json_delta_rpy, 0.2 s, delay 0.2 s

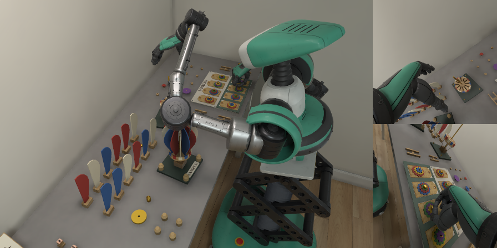R 289 -402 27, 0 0 -100, 71 70 0, 0, tips 17 40 105, 19 51 106, 6 44 72, -10 40 64, -21 39 58. L 499 -15 343, 0 0 -100, -100 0 0, 96, tips 15 12 123, 21 -106 124, 4 -106 125, -13 -107 122, -28 -104 102. Base. Camera 60 935 975, 27 -69 -68, -93 -37 0

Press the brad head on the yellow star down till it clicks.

{"right": {"position": {"x": 0.0, "y": -0.3, "z": -4.6}, "index": {"index_x": 0.3, "index_y": 0.9, "index_z": 1.0}, "middle": {"middle_x": 0.0, "middle_y": 0.1, "middle_z": -1.6}, "ring": {"ring_x": 0.1, "ring_y": -0.1, "ring_z": -1.6}, "little": {"little_x": 0.5, "little_y": 0.1, "little_z": -1.8}}}
